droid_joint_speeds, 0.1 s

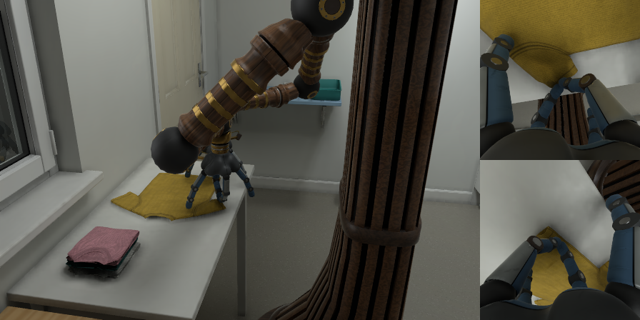R joints 89 44 -121 117 36 -90 -48, 450 -282 833, 0 0 -100, 1 100 0, 0, tips 0 -10 179, 116 0 177, 0 3 179, -116 0 177. L joints 20 47 -110 106 43 -87 -143, 389 -97 835, 0 0 -100, 53 -85 0, 0, tips 0 10 176, 116 0 177, -1 -4 172, -115 0 177. Torso joints 509. Base. Camera 85 1178 1521, 17 -91 -38, -98 -18 -1

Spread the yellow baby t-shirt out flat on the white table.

[-0.01, 0.01, 0.02, 0.04, 0.02, -0.03, 0.01, 1.00, 0.000, 0.000, 0.000, 0.000, 0.000, 0.000, 0.000, 0.000, 0.000, 0.000, 0.000, 0.000, 0.00, 0.02, 0.02, 0.05, 0.02, -0.04, 0.02, 1.00, 0.000, 0.000, 0.000, 0.000, 0.000, 0.000, 0.000, 0.000, 0.000, 0.000, 0.000, 0.000, 0.000, 0.000, 0.000, 0.00]
